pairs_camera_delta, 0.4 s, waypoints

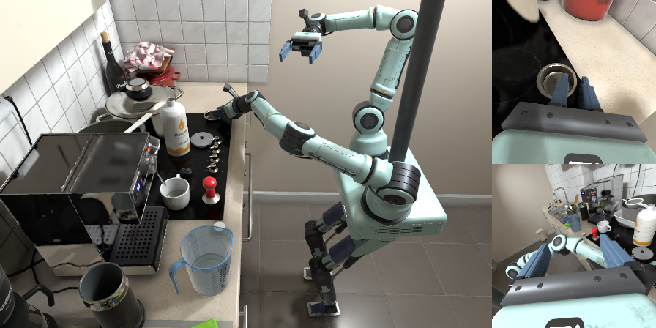R 169 -358 1090, -44 71 -55, -88 -21 43, 94. L -121 -222 1387, -71 7 70, 56 -55 62, 24. Camera 788, 0 -75 -67

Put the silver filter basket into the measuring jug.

R: position x=+0 y=+0 z=+0 | L: position x=-6 y=-1 z=+0 rotation rx=+0.0 ry=-0.3 rz=-0.4 grip=-24
